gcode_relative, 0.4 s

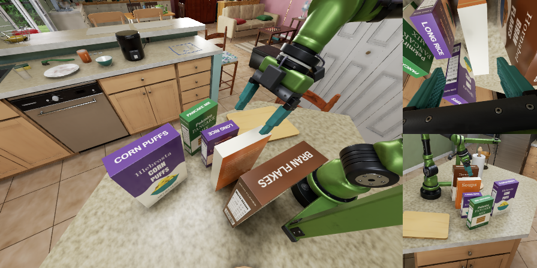R 214 232 316, 5 38 -92, -100 0 -6, 83. Camera 49 464 544, 58 -31 -76, -47 -88 0

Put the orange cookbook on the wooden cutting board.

G91 G1 X-14.4 Y8.7 Z-1.4 A5.3 B3.1 C0.0 S83.0
